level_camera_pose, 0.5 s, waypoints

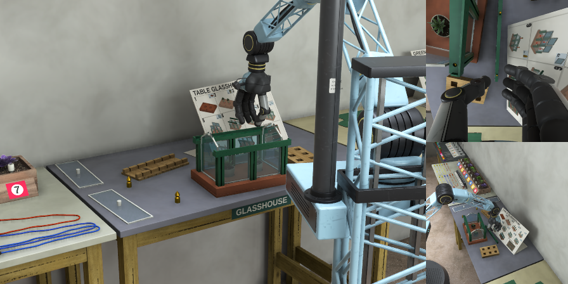R 140 635 2241, -5 100 6, -60 -8 79, 25, tips 0 -25 176, 30 23 178, 0 23 178, -30 23 178. Base. Camera 792, 0 31 95, 100 1 0
R535659810495600506440492579025t500500500i500500500m500500500r500500500 B500500500

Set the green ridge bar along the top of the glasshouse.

R535691812495600507440492579025r500499500
